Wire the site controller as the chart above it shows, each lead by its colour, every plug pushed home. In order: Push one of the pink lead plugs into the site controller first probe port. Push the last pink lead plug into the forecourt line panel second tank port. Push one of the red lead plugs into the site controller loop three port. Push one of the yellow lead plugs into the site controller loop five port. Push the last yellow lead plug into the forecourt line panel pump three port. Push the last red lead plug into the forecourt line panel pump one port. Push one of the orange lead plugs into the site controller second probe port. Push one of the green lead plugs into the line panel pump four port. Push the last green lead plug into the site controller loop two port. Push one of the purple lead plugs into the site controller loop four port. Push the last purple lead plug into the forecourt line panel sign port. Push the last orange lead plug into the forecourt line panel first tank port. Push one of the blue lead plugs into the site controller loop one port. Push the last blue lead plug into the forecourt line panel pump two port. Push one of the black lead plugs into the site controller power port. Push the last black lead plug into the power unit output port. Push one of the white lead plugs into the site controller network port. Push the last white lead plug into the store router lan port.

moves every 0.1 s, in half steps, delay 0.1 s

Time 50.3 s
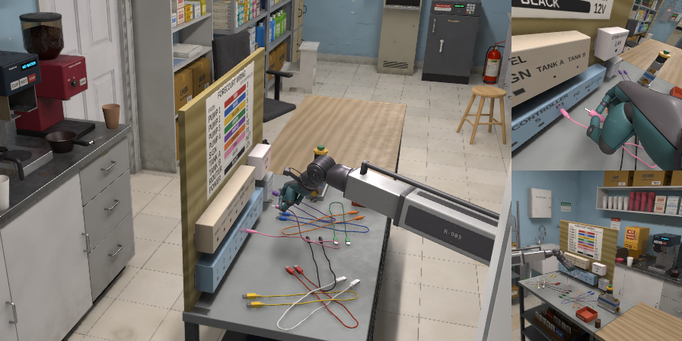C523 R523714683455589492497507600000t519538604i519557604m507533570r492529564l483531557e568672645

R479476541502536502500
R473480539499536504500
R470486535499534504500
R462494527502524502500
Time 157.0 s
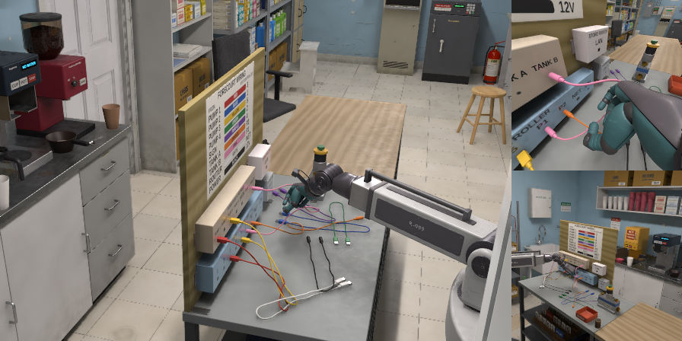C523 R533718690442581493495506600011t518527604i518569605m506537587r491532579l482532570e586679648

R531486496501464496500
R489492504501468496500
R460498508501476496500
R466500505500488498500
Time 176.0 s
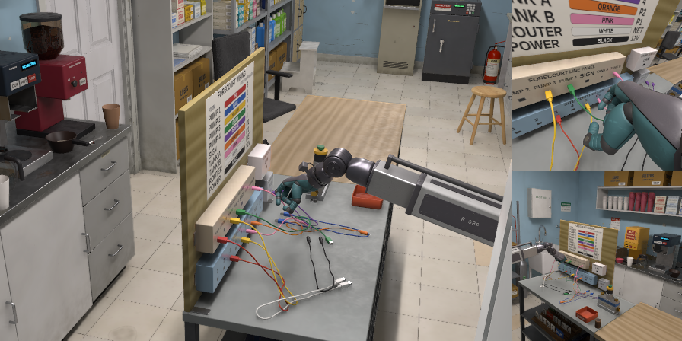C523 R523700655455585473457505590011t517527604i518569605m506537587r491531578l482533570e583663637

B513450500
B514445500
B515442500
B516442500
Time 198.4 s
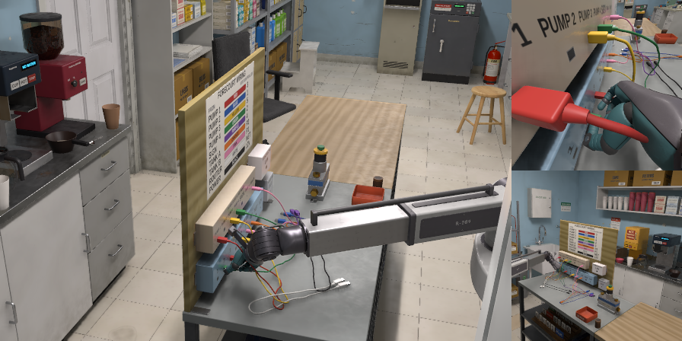C523 R490734627438577512533512594011t517527604i517569606m507536586r491533581l482532571e539693601

R591476474r500499497
R602490472500502500500
R602496472500504500500r500499498
R601498474500504498500
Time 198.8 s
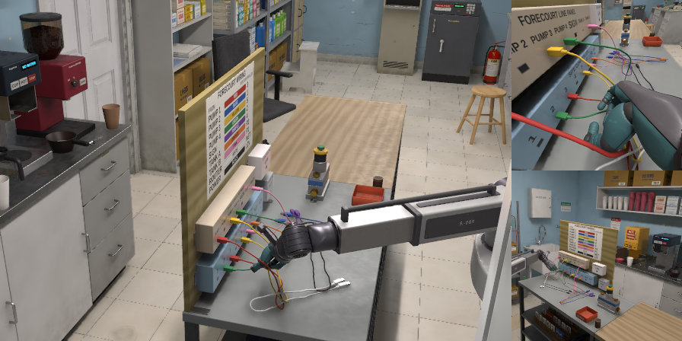C523 R512730621438577512534512593010t517527604i517568606m507536586r491532579l482532571e560690596

R600500480498504498500
R600498503498506498500
R594496530500508498500
R573494560501508496500
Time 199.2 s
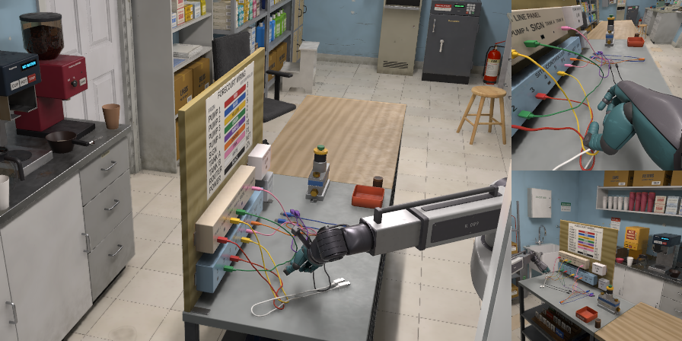C523 R534730621439578515537512592010t517527604i517568606m507536586r491532579l482532570e580689597

R554494585499510496500
R536492600499510496500
R528492602501512496500
R525492603501512496500
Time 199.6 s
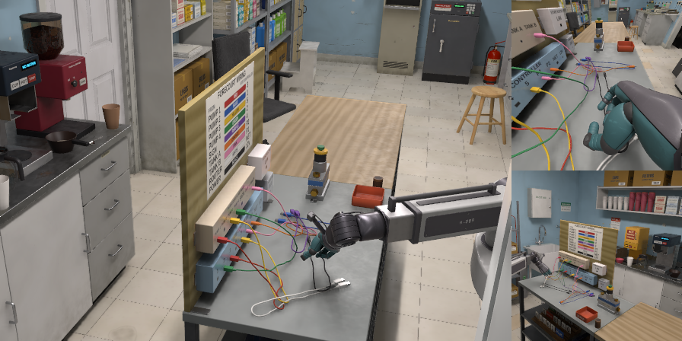C523 R544728641442579519544511589010t517527604i517568606m507536586r491532579l482532570e587687613

R523492605501512496500
R523492603501514496500
R523492603501516496500
R523492603501516496500
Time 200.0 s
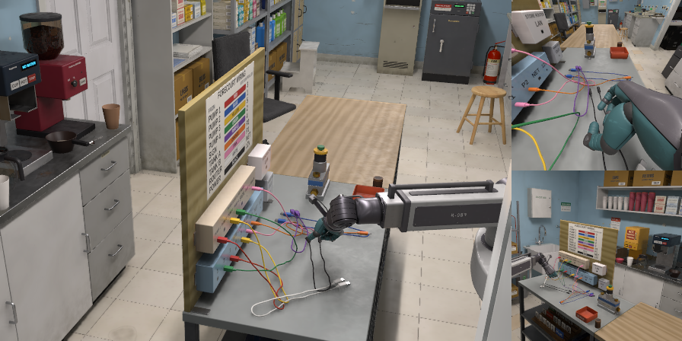C523 R550726664446581524553510584010t517527604i517568606m507536586r491532579l482532570e589686630

R523492603501516496500
R523492605501518496500
R523492605501518496500
R523492605501520496500
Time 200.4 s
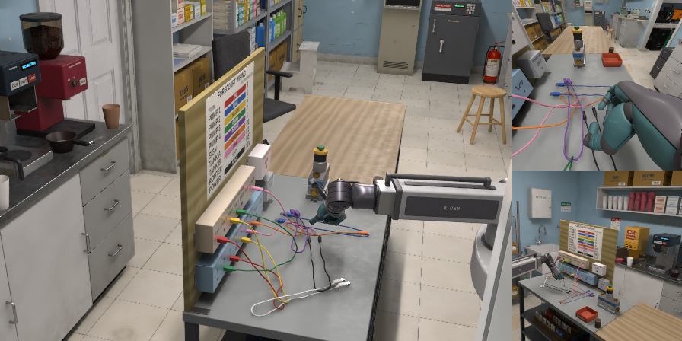C523 R556725687452582530564509577010t517527604i517568606m507536586r491532579l482532570e589684647

R519494604499522494500
R509504604499522494500
R497514604499522496500
R481526600499524496500
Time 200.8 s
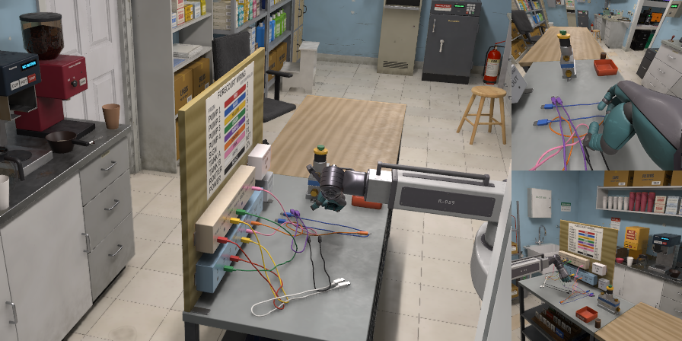C523 R559725710461585536575507565010t517527604i517568606m507536586r491532579l482532570e584684666

R464538593499524494500
R452548584499524494500
R445554576497526493500
R445556568497526495500
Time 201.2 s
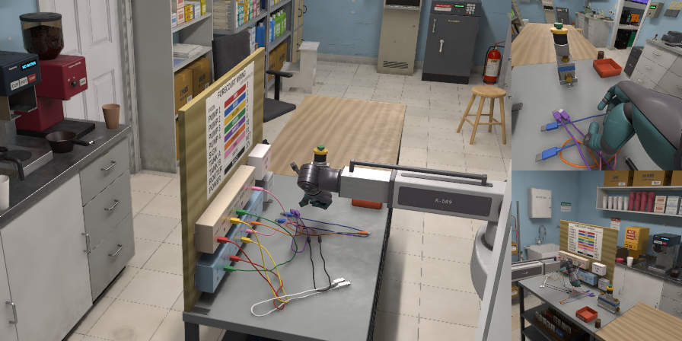C523 R550735729472587541587504550010t517527604i517568606m507536586r491532579l482532570e565692684

R452556561497524495500
R468550544498516498500
R486540530
R495522515500502500500
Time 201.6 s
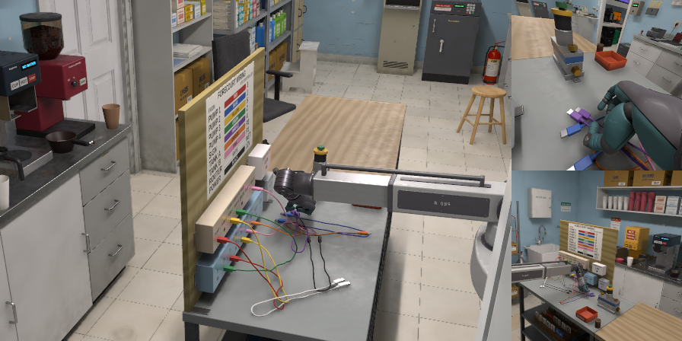C523 R543746739480588543592503538010t517527604i517568606m507536586r491532579l482532570e552701696

R499510506
hold
hold
hold
hold
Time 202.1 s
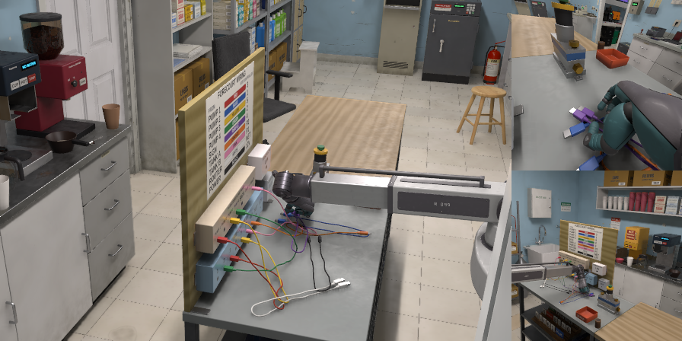C523 R543748740480588543593503538010t517527604i517568606m507536586r491532579l482532570e552702696

R492500511496500507500
R486500519493500515500
R483500523492500519500
R485500521492502519500
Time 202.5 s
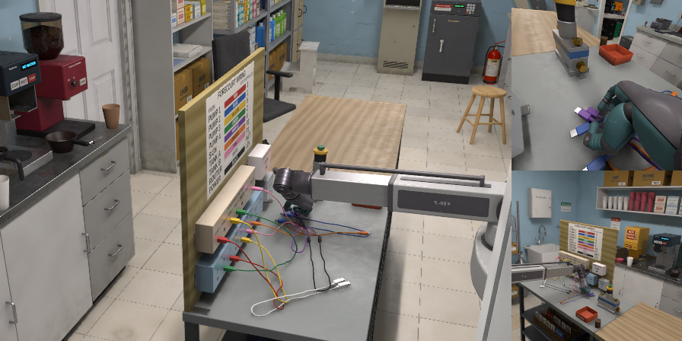C523 R540748743472588539592513537010t517527604i517568606m507536586r491532579l482532570e553700701

R491506512
R497512505499500504500
R500512502
R500510500
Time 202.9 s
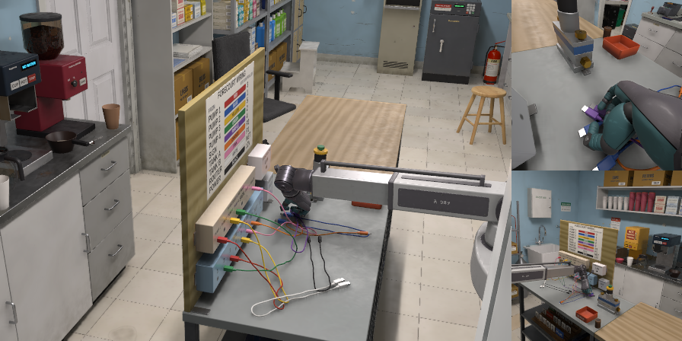C523 R539750745468587538591518536010t517527604i517568606m507536586r491532579l482532570e553701703

R500508500
R502504502
R509502506
R516502512
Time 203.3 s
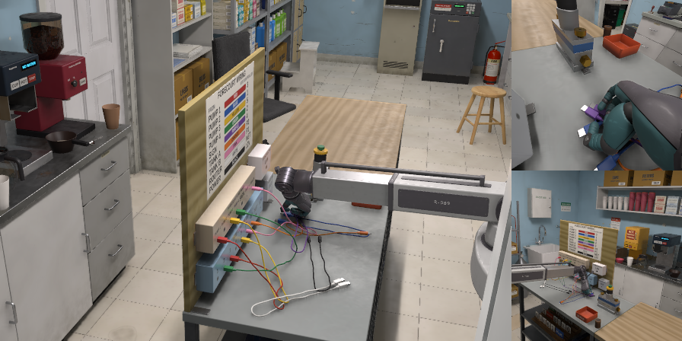C523 R540750745468587538591518536010t517527604i518567605m507536586r491532579l482532570e554701703

R519502514
R519502514
R520500512i500502500
R522500513i500501500
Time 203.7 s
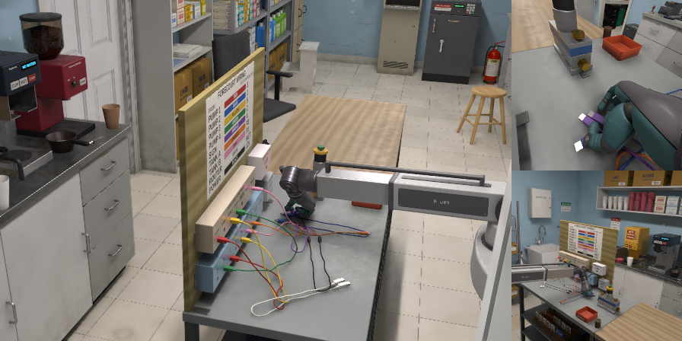C523 R544751748467587538591518537010t517527604i518568605m507536587r491532579l482532570e558701705

R521500515
R518500514i500499500
R511500508
R504498503
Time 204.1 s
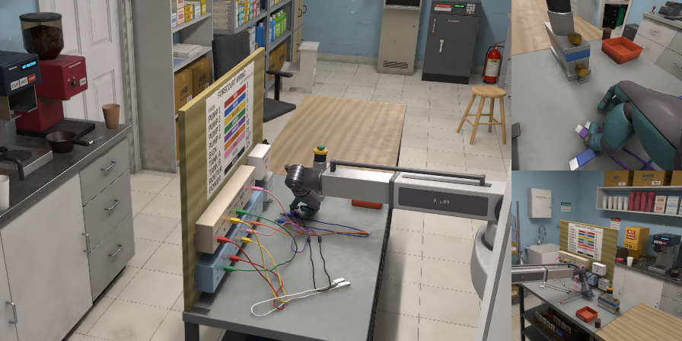C523 R548751750467587538591518536010t517527604i518568605m507536587r491532579l482532570e562701707

R500492500
R500486498500502498500
R504488491502512490500
R508494481503522484500
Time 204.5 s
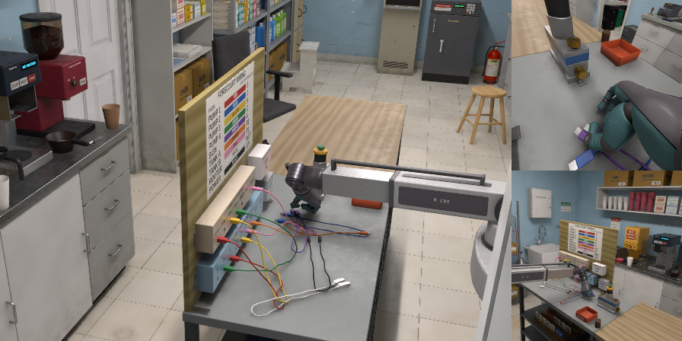C523 R549748749472587540593515533010t517527604i518568605m507536587r491532579l482532570e560700707

R509496477506526481500
R508496479506526481500
R504500489502516488500
hold
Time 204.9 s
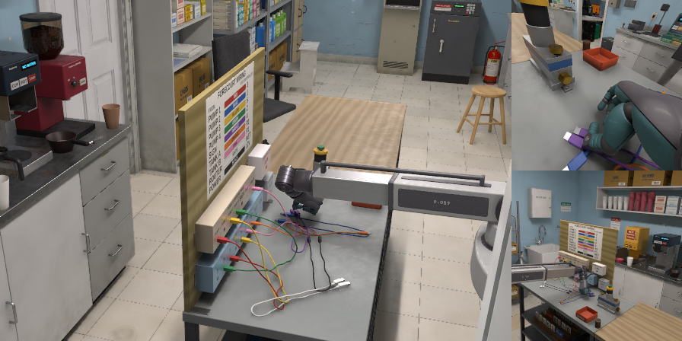C523 R551748745489588546598503517010t517527604i518568605m507536587r491532579l482532570e553702704

R500500500
hold
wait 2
R484502501499492506500
R467502499498484512500
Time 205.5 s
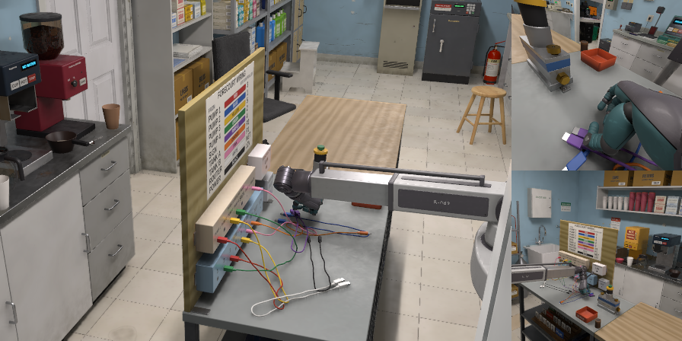C523 R550748745487588545598504520010t517527604i518568605m507536586r491532579l482532570e552702704

R464502498495482513500
R464502498495480513500
R464502498497480514500
R467504499498482512500
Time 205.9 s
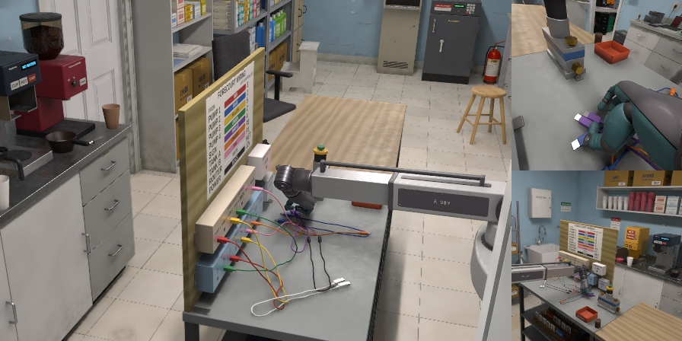C523 R541748744472587540593515533010t517527604i518568605m507536587r491532579l482532570e553700703

R480508500498490508500
R494512501
R500512502
R500510502
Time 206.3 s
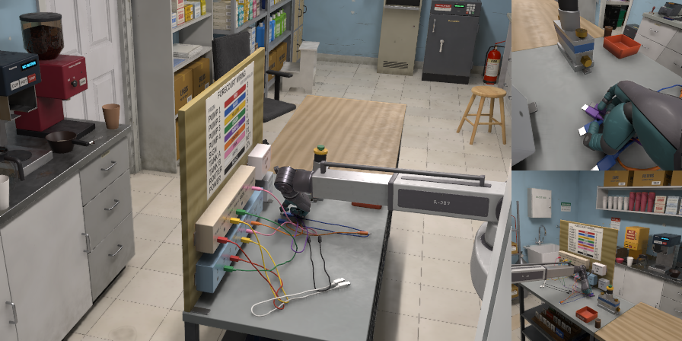C523 R538750744467587538591518537010t517527604i518568605m507536586r491532579l482532570e553701702

R500508500
R502506500i499502501
R509504506
R516504512i499504502
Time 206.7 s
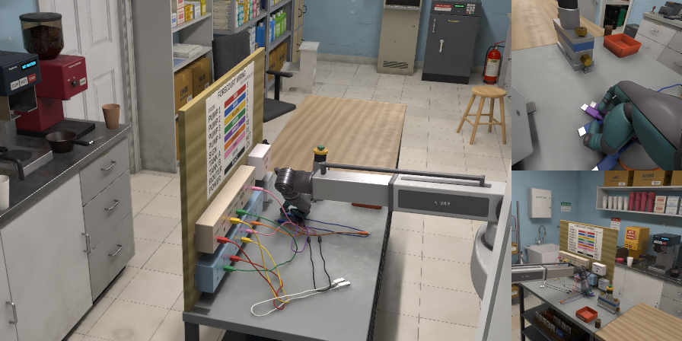C523 R539751745467587538591518537009t517527604i518565604m507536586r491532579l482532570e554702703

R521504515i499505502
R521504515i498506503
R521504515
R519504514i499504503
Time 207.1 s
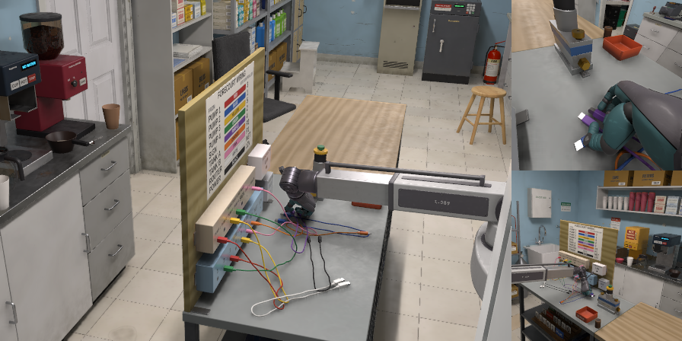C523 R544752748467587538591518537011t517527604i517570606m507536587r491532579l482532570e558702705

R521500515i500499500
R520500512i500498499
R511500508
R504498503i500498499
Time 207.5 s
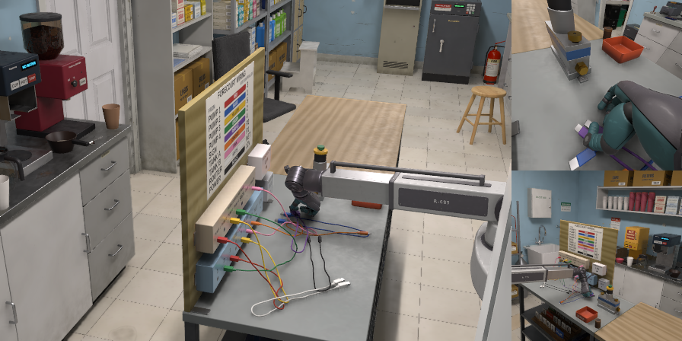C523 R548752750467587538591518537011t517527604i517570606m507536586r491532579l482532570e562702707

R500492500
R500486498500502498500
R504486491502510492500
R508490483503522484500
